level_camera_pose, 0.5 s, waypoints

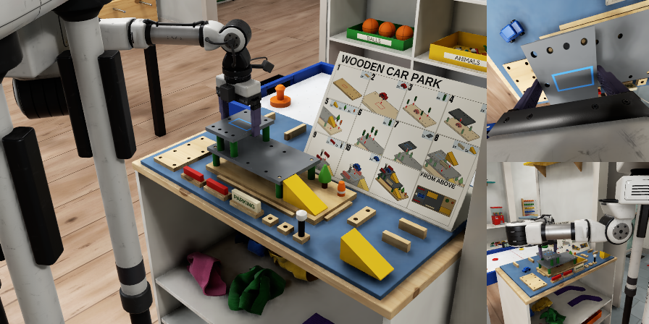R -35 626 1310, 0 100 0, 69 0 -73, 99. Base. Camera 757, -2 49 87, 100 4 0
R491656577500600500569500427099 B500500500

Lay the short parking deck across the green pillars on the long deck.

R491657577500600500569500427110
